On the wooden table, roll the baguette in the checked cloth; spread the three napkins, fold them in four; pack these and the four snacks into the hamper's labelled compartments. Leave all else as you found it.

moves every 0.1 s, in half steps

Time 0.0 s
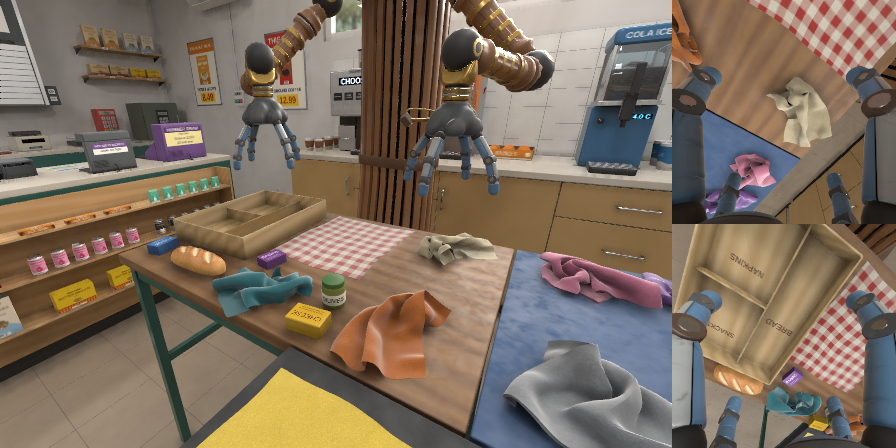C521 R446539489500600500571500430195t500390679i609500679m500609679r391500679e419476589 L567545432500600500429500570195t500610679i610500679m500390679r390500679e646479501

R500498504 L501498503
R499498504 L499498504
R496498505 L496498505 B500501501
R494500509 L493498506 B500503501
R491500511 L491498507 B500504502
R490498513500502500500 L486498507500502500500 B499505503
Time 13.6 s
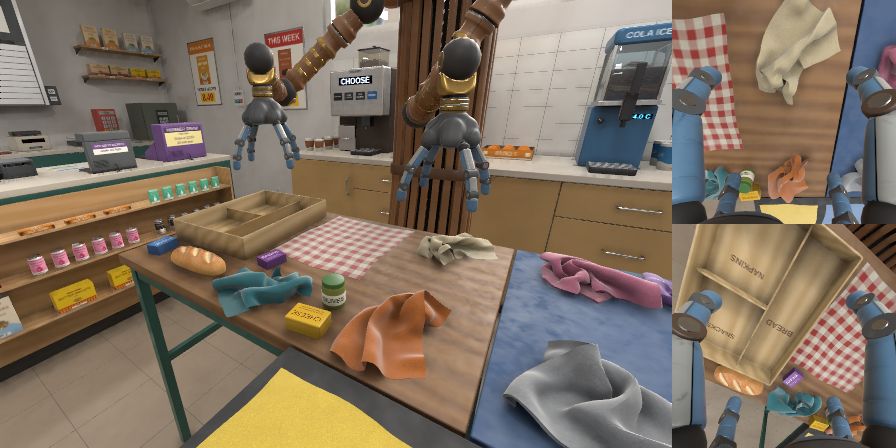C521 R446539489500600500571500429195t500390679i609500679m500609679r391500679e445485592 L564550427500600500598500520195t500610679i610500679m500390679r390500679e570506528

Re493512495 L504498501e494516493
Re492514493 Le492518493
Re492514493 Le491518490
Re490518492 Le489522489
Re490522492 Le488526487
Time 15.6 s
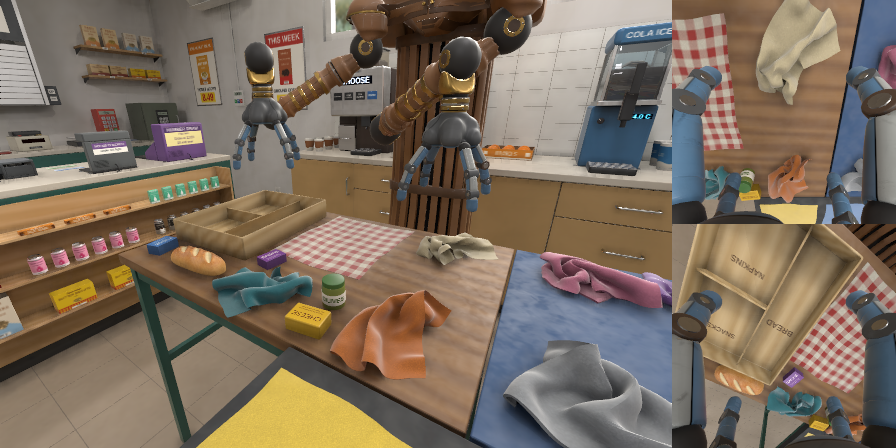C521 R446539489500600500571500429195t500390679i609500679m500609679r391500679e434508585 L565550427500600500598500520195t500610679i610500679m500390679r390500679e542519521

L502502501
Re495500496 Le493500497
hold
hold
hold
hold
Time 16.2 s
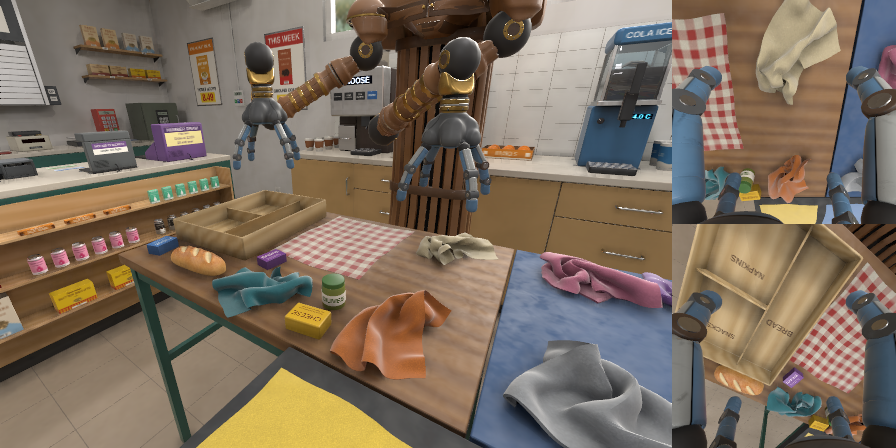C521 R446539489500600500571500429195t500390679i609500679m500609679r391500679e433508584 L564550427500600500598500520195t500610679i610500679m500390679r390500679e541519520

R499500493500502500500t500501500e493490495
R491500484500504500500t500503500i498500500m500498500r502500500e486474492
R483500472500506500500t500506502i491500503m500491503r509500503e476450486
R476500458500510500500t500501500i498500500m500498500r502500500e467432480
R470502447500514500500t500501500i498500500m500498500r502500500e466424471
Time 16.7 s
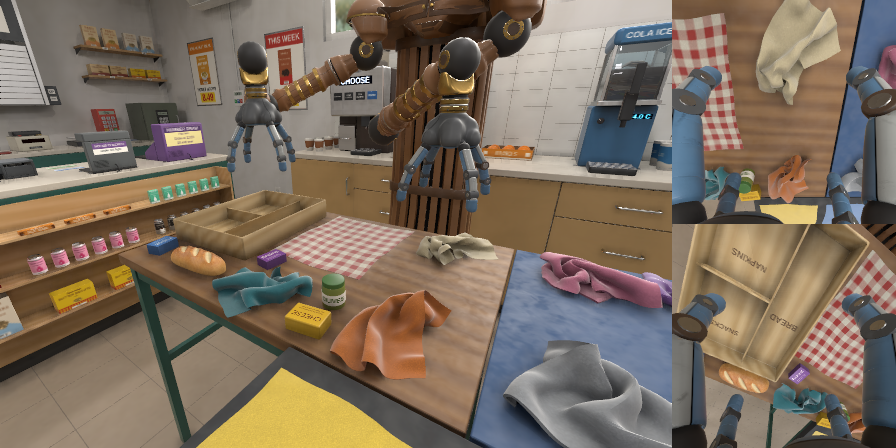C521 R442539483500600501567500426190t500395680i604500680m500604680r396500681e428498581 L564551427500600500598500520195t500610679i610500679m500390679r390500679e541519520

R465504443497514501500t500510502i485500503m500485503r515500503e470420462
R463506442497514501500t500500499i501500499m500501499r499500499e476426462
R465506443497514501500t500502498i500500498m500500498r500500498e487448456
R467508443497516501500t500500498i503500497m500503497r497500497e499480454
R468514446497516501500t500504500e505496450
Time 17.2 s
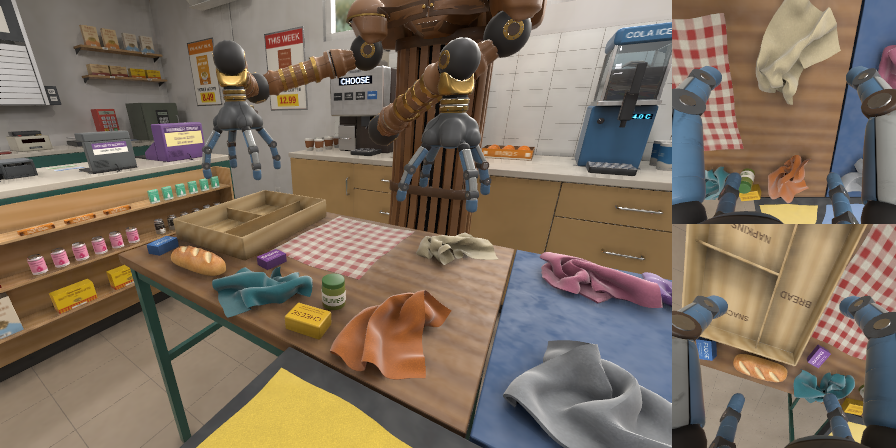C521 R431542467500600501556501417182t500399679i601500679m500601679r399500679e423482570 L564551427500600500598500520195t500610679i610500679m500390679r390500679e541519520

R467518448497514501500t500505501i496500500m500496500r504500500
R469518449497514501500t500506501i491500502m500491502r509500502
R471518449497516501500t500517502i474500503m500474503r526500503
R473520450499516502500t500501499i497500499m500497499r503500499
R472522452499514502500t500498499i501500498m500501498r499500498
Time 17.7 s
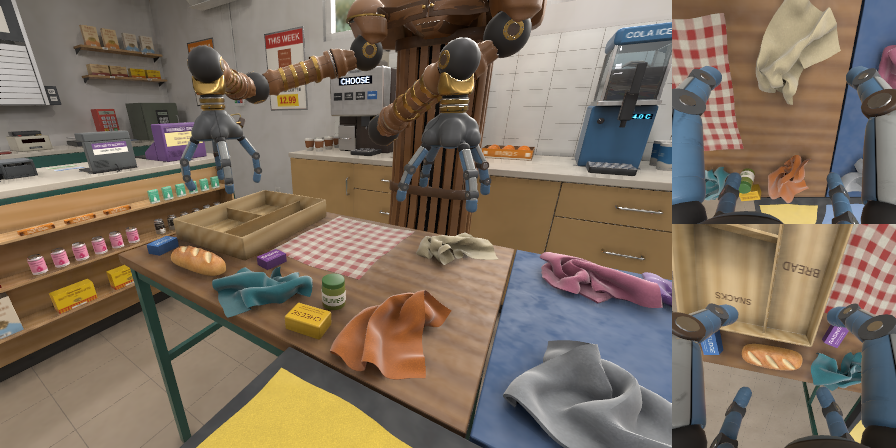C521 R421547452501600501543500410151t500412680i583500681m500583681r417500681e425482556 L564550427500600500598500520195t500610679i610500679m500390679r390500679e541519520

R474524453497514501500t500495499i505500498m500505498r495500498e514500450
R475526455497516501500t500502499
R474526457499516504500t500507500i496500500m500496500r504500500
R474528457499514504500t500510500i491500501m500491501r509500501
R476532458499512502500t500518500i477500500m500477500r523500500
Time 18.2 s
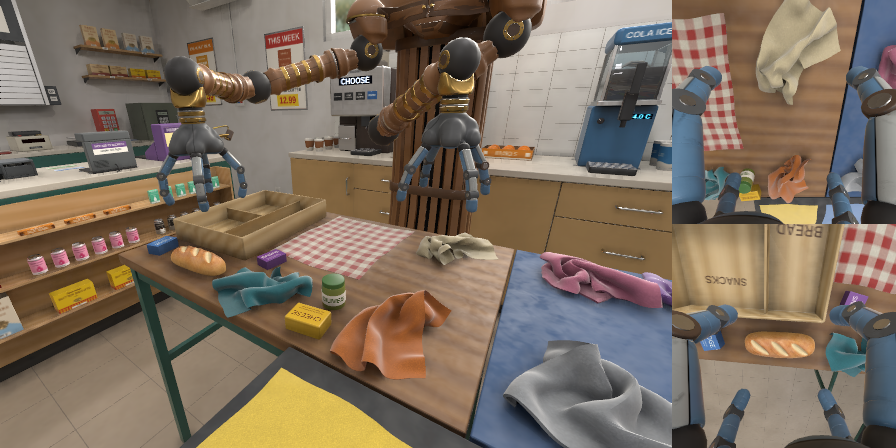C521 R413555440501600501530500405153t500413679i586500679m500586679r414500679e430483542 L564550427500600500598500520195t500610679i610500679m500390679r390500679e541520520

R479542461499508502500t500502500i498500500m500498500r502500500
R480550464499506502500t500498500i501500499m500501499r499500499
R482552469497506501500t500496499i507500499m500507499r493500499
R486548475497506503500t500502499i501500499m500501499r499500499e527510455
R491536484499504504500t500505500i492500500m500492500r508500500 L504498501
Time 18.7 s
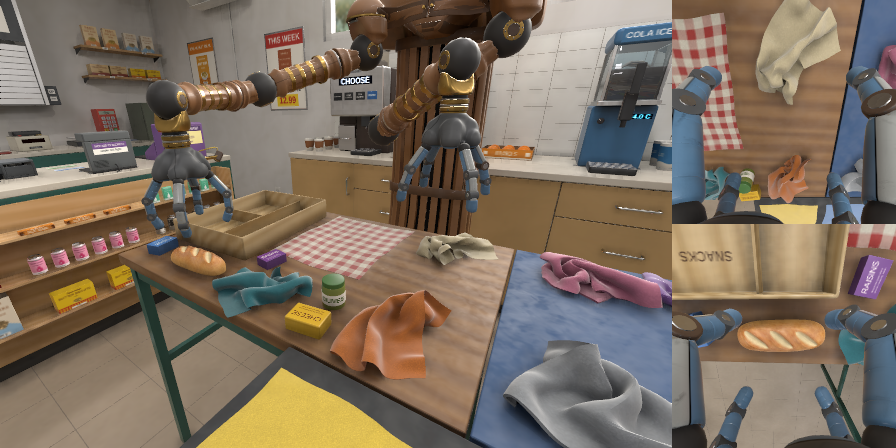C521 R406568430501600500523500403142t500419679i580500679m500580679r420500679e437485529 L564551427500600500598500520195t500610679i610500679m500390679r390500679e541519521

R497520492t500502500i499500500m500499500r501500500
R501508498i501500500m500501500r499500500
Rt500499500i504500500m500504500r496500500
hold
hold
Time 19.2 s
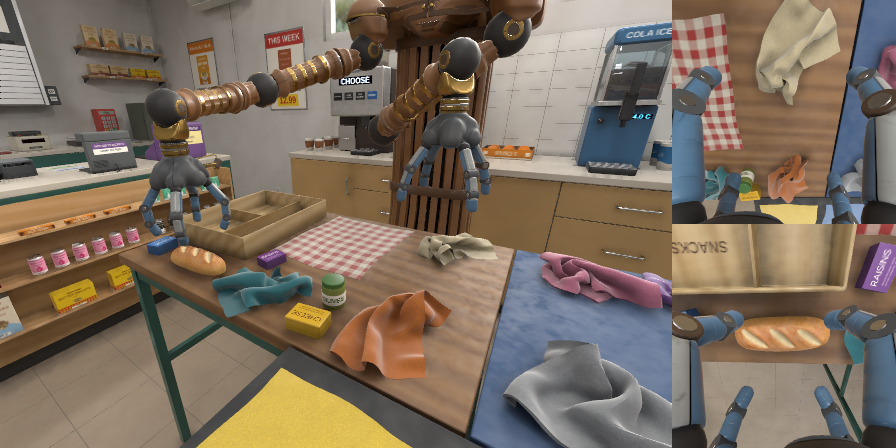C521 R405571428500600500523500403139t500420679i579500679m500579679r421500679e438486527 L564550427500600500598500520195t500610679i610500679m500390679r390500679e541519521

hold
hold
R506496502
hold
R506496502
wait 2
R502498501
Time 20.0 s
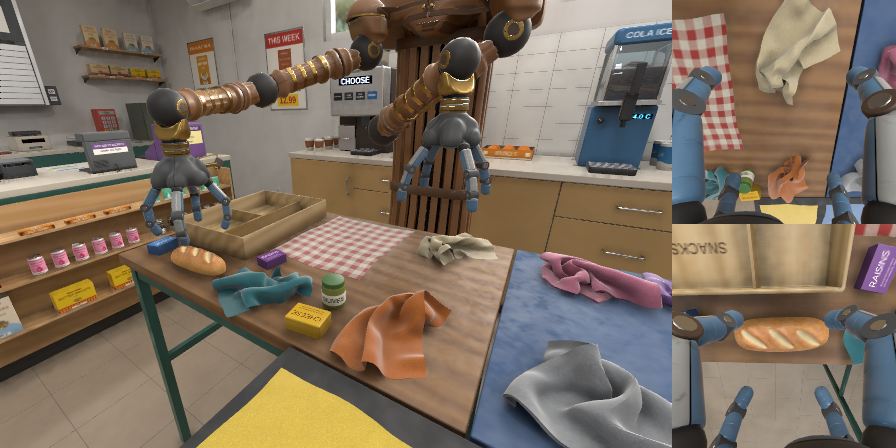C521 R406571429500600500523500403139t500420679i579500679m500579679r421500679e438486528 L564550427500600500598500520195t500610679i610500679m500390679r390500679e541519520

R502500501t500502500i498500500m500498500r502500500
R504506500t500506500i493500500m500493500r507500500
R504510500t500503500i498500500m500498500r502500500
R502514501t500504500i494500500m500494500r506500500
R502516501t500514499i480500498m500480498r520500498
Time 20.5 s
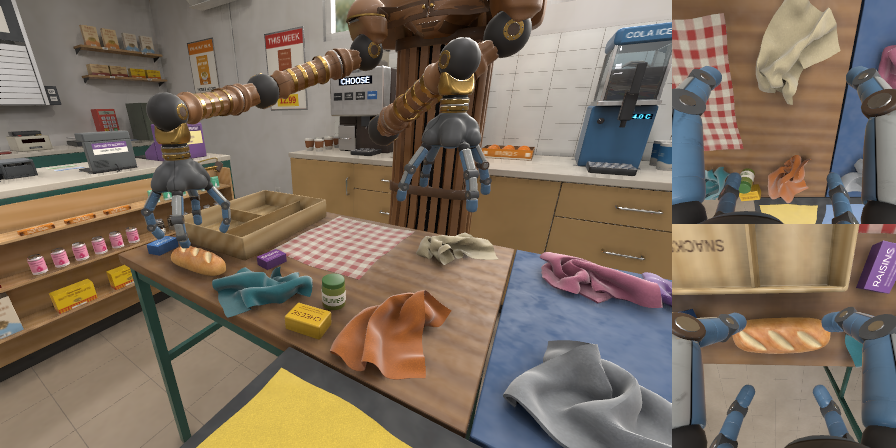C521 R406573428500600500523500403131t500425679i575500679m500575679r425500679e439487527 L564550427500600500598500520195t500610679i610500679m500390679r390500679e541519520

R502520501t500501500i499500500m500499500r501500500
R503522499t500510499i487500499m500487499r513500499
R504524501t500496501i507500501m500507501r493500501
R504526501t500498500
R504528501
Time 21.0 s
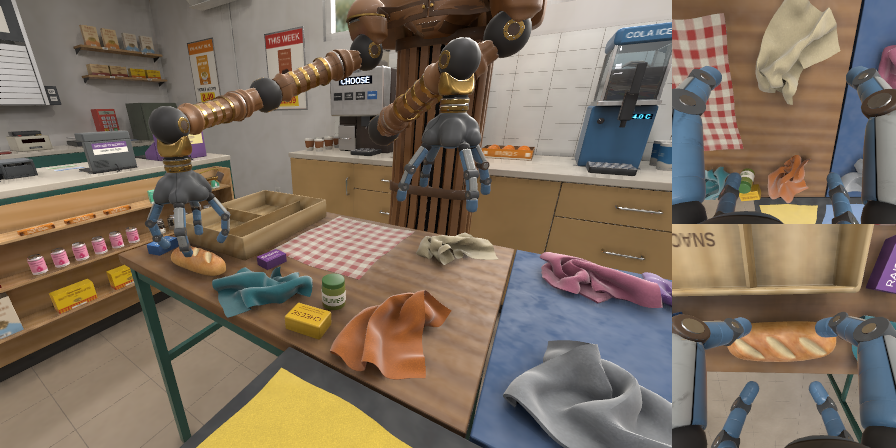C521 R405581428500600500523500403118t500431679i568500679m500568679r432500679e442490525 L564550427500600500598500520195t500610679i610500679m500390679r390500679e541519521

R504528501t500498500
R504532501
R503534503
R504532501
R504528501
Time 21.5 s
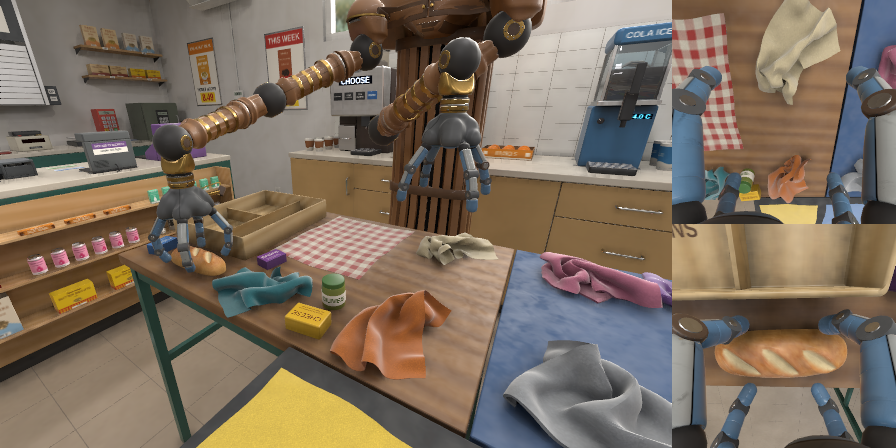C521 R405590428500600500523500403123t500429679i571500679m500571679r429500679e446494522 L564550427500600500598500520195t500610679i610500679m500390679r390500679e541519521

R504520501
R504510501
R504502501
hold
hold
hold
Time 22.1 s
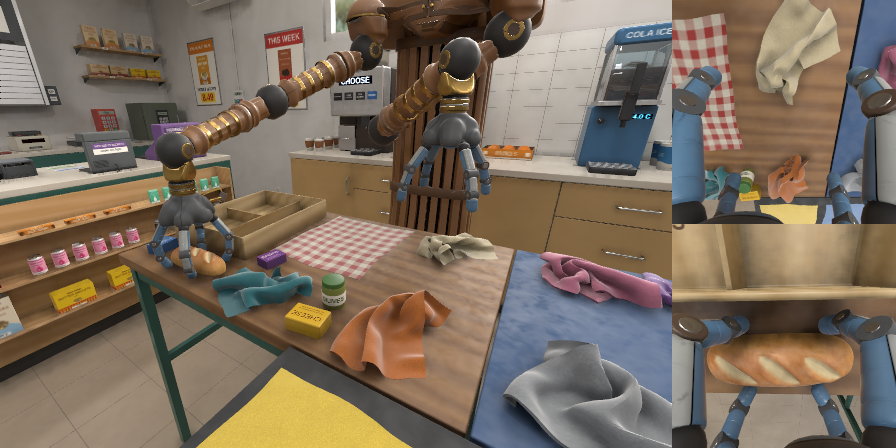C521 R405594428500600500523500403123t500429679i571500679m500571679r429500679e447496520 L564550427500600500598500520195t500610679i610500679m500390679r390500679e541519521

R503498503
hold
hold
R503496503
hold
hold
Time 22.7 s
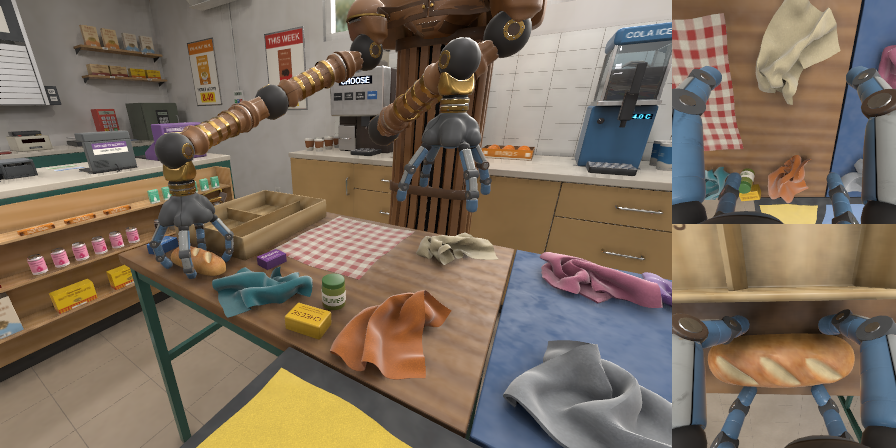C521 R405594428500600500523500403123t500429679i571500679m500571679r429500679e447496521 L564550427500600500598500520195t500610679i610500679m500390679r390500679e541519521

hold
Rt500505500i495500500m500495500r505500500
hold
Rt500505500i495500500m500495500r505500500
Rt500505500i495500500m500495500r505500500
Rt500505500i495500500m500495500r505500500
Rt500505500i495500500m500495500r505500500
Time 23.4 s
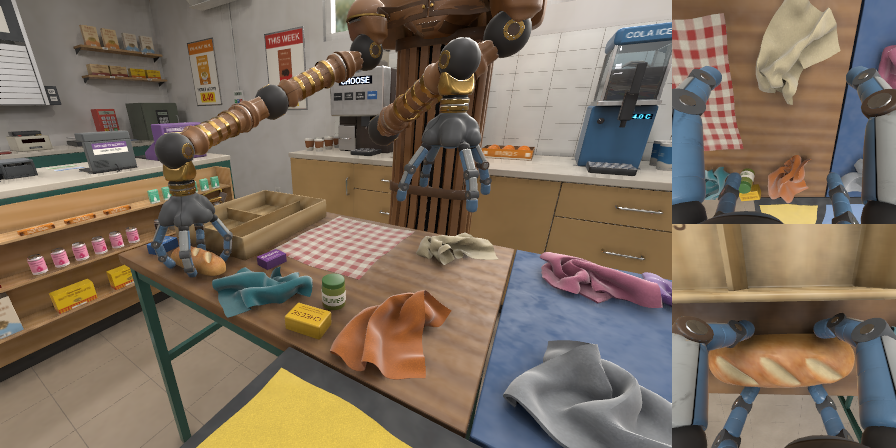C521 R405594428500600500523500403106t500437679i563500679m500563679r437500679e447496521 L564550427500600500598500520195t500610679i610500679m500390679r390500679e541519521

Rt500505500i495500500m500495500r505500500
Rt500505500i494500500m500495500r505500500
Rt500505500i494500500m500494500r506500500
Rt500505500i494500500m500494500r506500500
Rt500505500i499500500m500494500r506500500
Rt500502499i496500499m500496499r504500499
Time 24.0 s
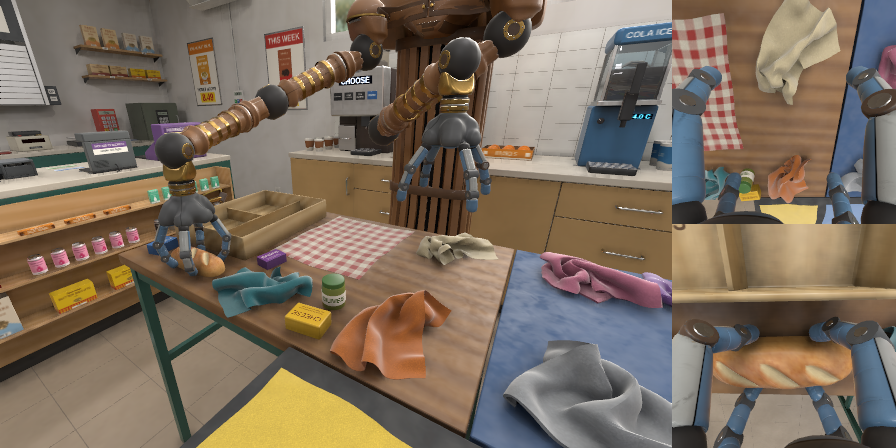C521 R405594428500600500523500403092t500445679i557500680m500556680r444500680e447496521 L564550427500600500598500520195t500610679i610500679m500390679r390500679e541519521

Rt500506498i489500497m500490497r510500497
Rt500511497i482500495m501483495r516499495
Rt500513497i481501495m501482495r518499495
Ri484503496m502485496r515497496
Rm503487497
Ri488504497m504489497r511495497
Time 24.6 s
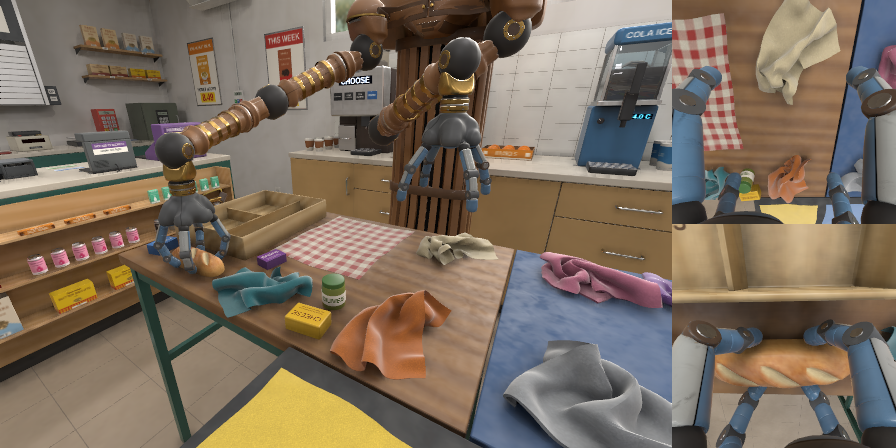C521 R405594428500600500523500403079t500450678i549499678m498548677r452502677e447496521 L564550427500600500598500520195t500610679i610500679m500390679r390500679e541519521

Rr511495497
Rm504490497
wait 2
Ri490502497
R506494502
Ri490501497
Rm504492498
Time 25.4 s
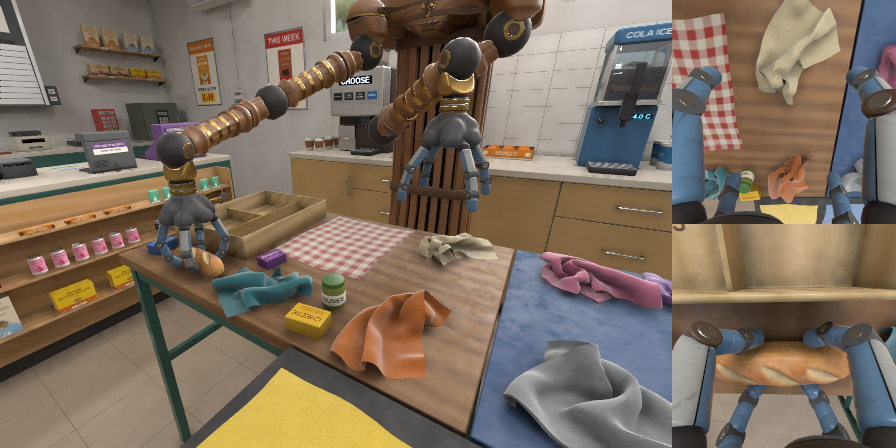C521 R406594428500600500523500403075t500452677i547499677m500546677r454500677e447496521 L564550427500600500598500520195t500610679i610500679m500390679r390500679e541519521

Ri491501497
Rr508497498
Rt500505498i493502498m503494498r506497498
R504490501t500504499i495502499m503496499r504497499
R504480501t500503499i496502499m503498499r502497499e499486491
R503466503t500502499i497502499m503499499r501497499
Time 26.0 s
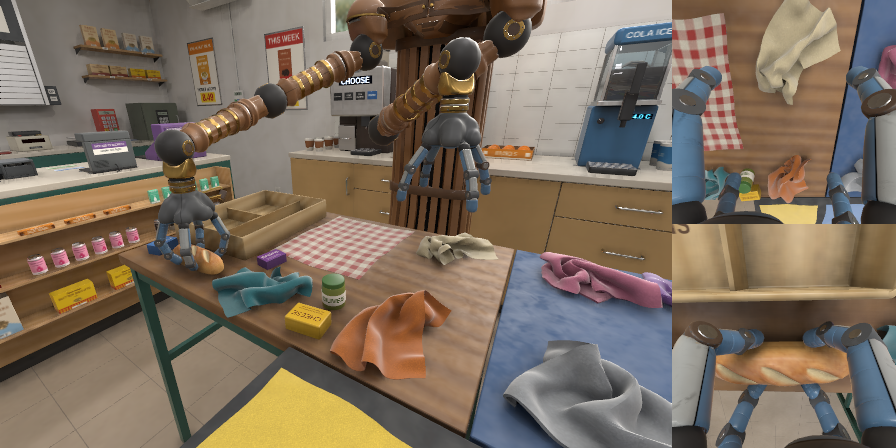C521 R406591428500600500523500403075t500452677i547499677m500547677r454500677e446495522 L564550427500600500598500520195t500610679i610500679m500390679r390500679e541519521

R503452503i498501499m503500500r500497500
R502444501t500501499
R502442501i499501499r500497500
R504446501i499502500m502499500
R506450502
